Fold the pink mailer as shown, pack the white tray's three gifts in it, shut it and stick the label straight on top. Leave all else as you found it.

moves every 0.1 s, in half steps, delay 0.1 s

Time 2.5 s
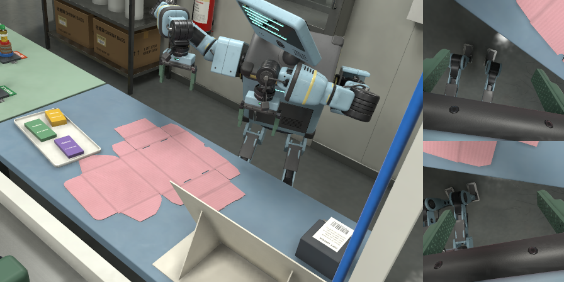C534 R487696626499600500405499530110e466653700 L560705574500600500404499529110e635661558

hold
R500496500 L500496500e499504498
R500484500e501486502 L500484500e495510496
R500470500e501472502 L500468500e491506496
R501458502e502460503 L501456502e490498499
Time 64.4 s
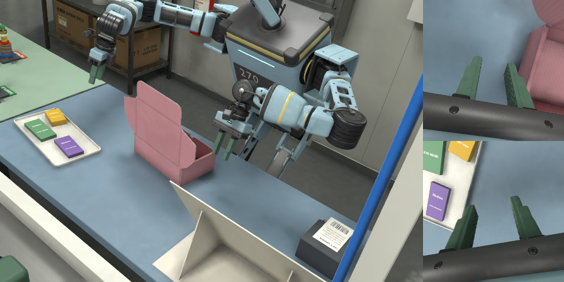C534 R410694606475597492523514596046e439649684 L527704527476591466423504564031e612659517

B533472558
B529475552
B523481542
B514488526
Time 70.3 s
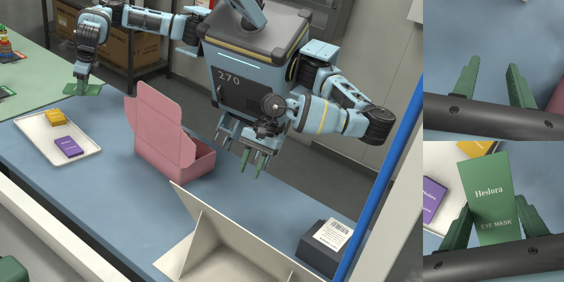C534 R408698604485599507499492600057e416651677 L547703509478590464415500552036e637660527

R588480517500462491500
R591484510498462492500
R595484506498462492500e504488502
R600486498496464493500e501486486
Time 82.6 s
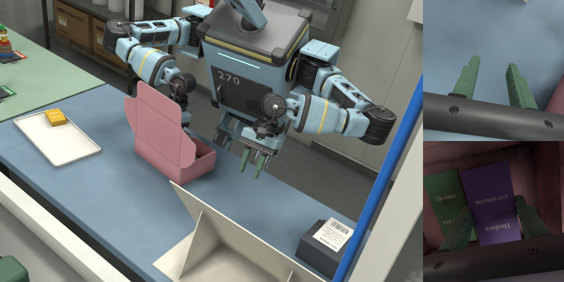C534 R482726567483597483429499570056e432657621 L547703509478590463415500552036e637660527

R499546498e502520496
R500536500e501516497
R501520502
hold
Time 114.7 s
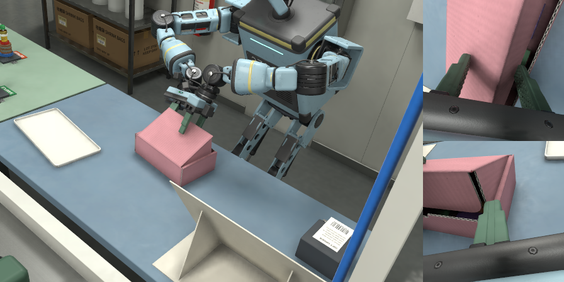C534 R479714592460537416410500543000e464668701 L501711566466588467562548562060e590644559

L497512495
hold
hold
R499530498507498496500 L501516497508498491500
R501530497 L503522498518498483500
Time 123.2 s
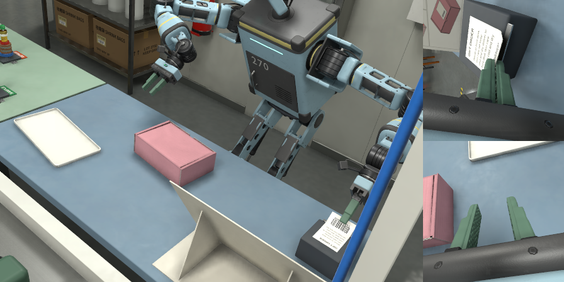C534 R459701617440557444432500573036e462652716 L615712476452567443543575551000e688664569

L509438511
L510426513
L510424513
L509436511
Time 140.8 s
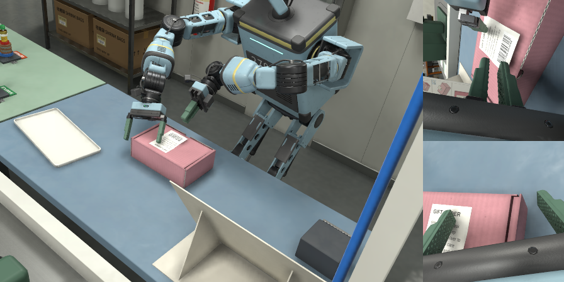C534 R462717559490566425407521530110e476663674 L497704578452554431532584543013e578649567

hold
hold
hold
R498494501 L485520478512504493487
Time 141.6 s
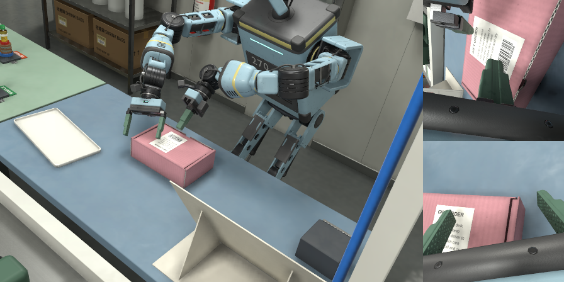C534 R460712562490567426407519530110e474659678 L492711571456567441540574554000e580652564

R479472556e475472553 L492532493
R484478548 L499522494
R483478551 L501508497
R483474560 L501508497
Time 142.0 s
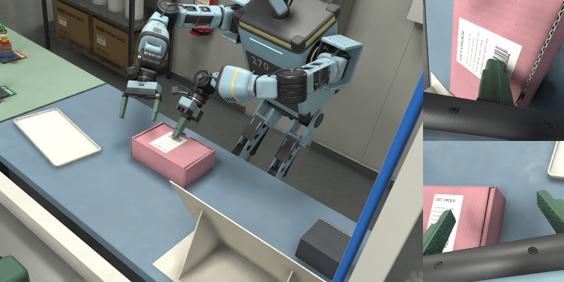C534 R455704577489567426407519530110e466652694 L490716569459573446544568558000e579655565

R485476563
R492486539
R497498511
R501502497
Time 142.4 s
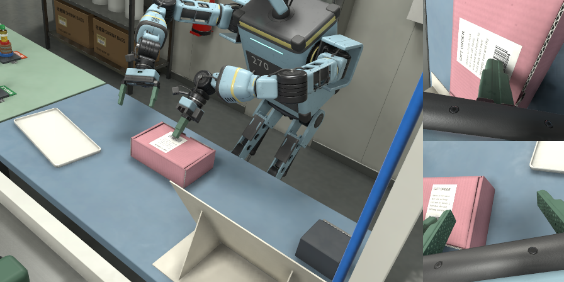C534 R452700587489566426407519530110e464650703 L490716569458573446544569558000e580655565

L501506497
hold
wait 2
R496502498
hold
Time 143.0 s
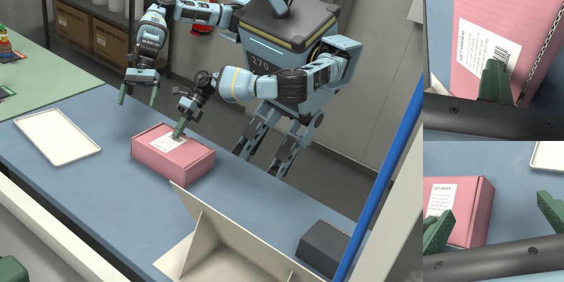C534 R452700587490567426407519530110e464650703 L490716569458573446544568558000e579655565

hold
hold
L496494493
L492482486
R500500500 L478482469e498486504
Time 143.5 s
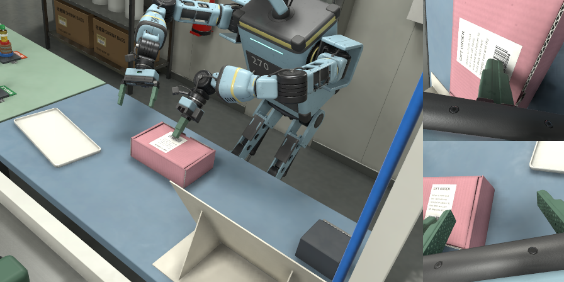C534 R452700587490567426407519530110e464650703 L490716568459573446544568558000e580655565

L470494459
L476512470
L489524485
L497518495
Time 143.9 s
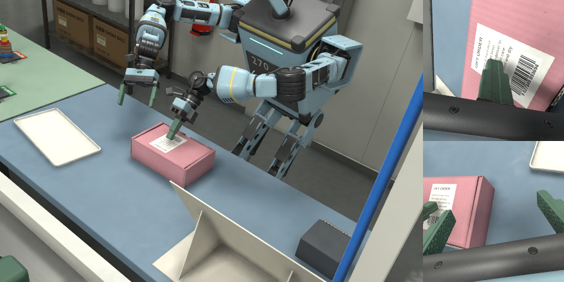C534 R452700587490567426407519530110e464650703 L485716561459573446544568558000e578656566

L499508498
L497496495
L490484487
L478484469
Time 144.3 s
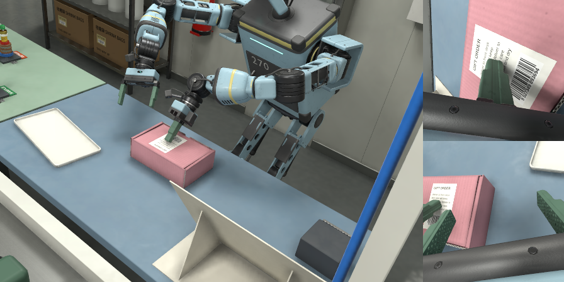C534 R452700587490567426407519530110e464650703 L484715560459573446544568558000e578655566

L470492459
L478510469
L489522485500500500500
L497520495
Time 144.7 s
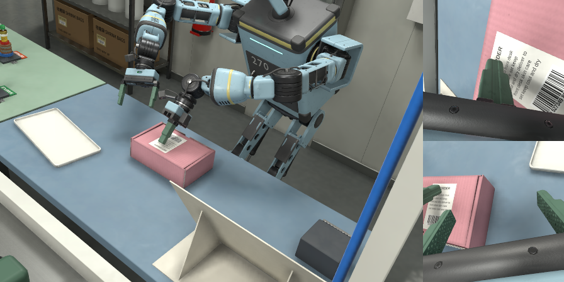C534 R452700587490567426407519530110e464650703 L479715554459573446544568558000e576657568

L499508498
L503492501
L507474505502500499514e504476495
Re502490499 L523452512500500500500
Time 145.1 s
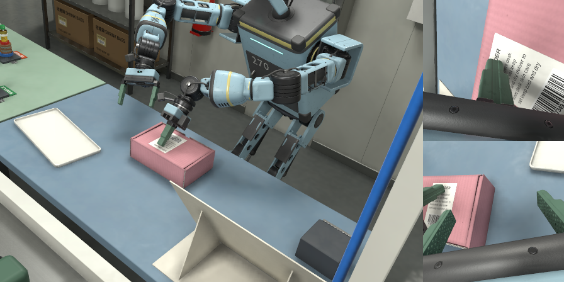C534 R452700587490567426407519530110e464650703 L479715554459573446544568558000e575658568

L542438517500500500533
L559434519
L571440520500500500532
L580450519
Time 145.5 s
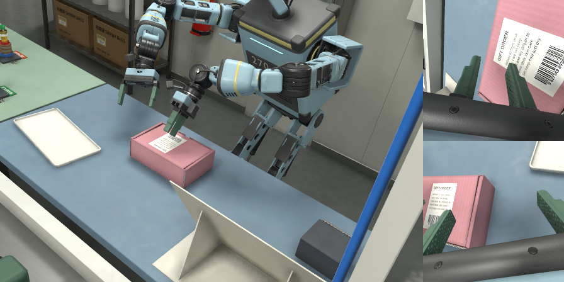C534 R452700587490567426407519530110e464649702 L489702557459573446544568558043e586646561

L586462518500500500534
Re500498500 L587474515e565472472
L583482513502498499527
L575486510
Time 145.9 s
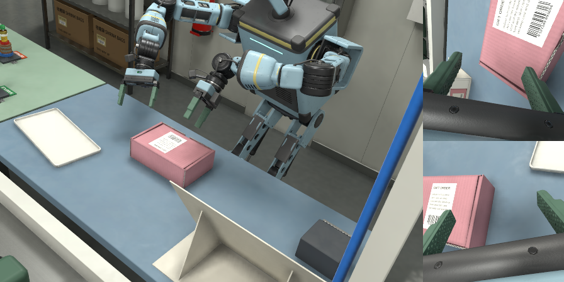C534 R452700587490567426407519530110e464649702 L507694561458573446544569558091e600641555

L564488507499500498512
L550492506
L535494505
L518496504
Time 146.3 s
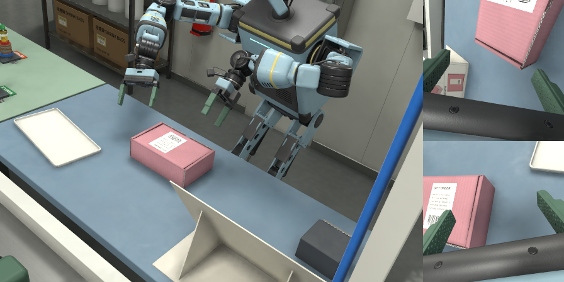C534 R452700587490567426407519530110e464649702 L520692562459573445544569558110e609639552

hold
hold
hold
hold
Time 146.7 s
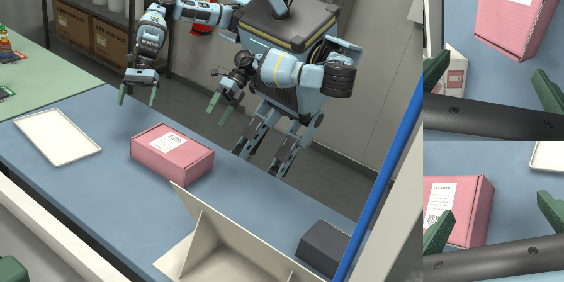C534 R452700587490567426407519530110e464649702 L522691563459573445544568558110e609639552

hold
hold
hold
hold
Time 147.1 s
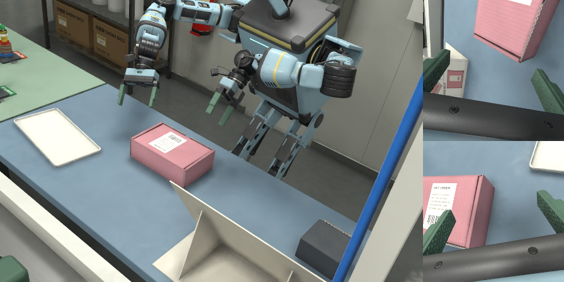C534 R452700587490567426407519530110e464649702 L522691563459573445544568558110e609639552

hold
hold
hold
hold
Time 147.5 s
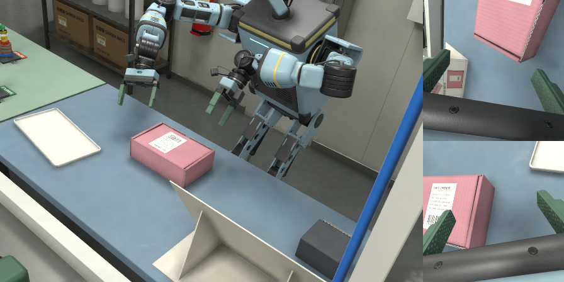C534 R452700587490567426407519530110e464649702 L522691563459573445544568558110e609639552

done
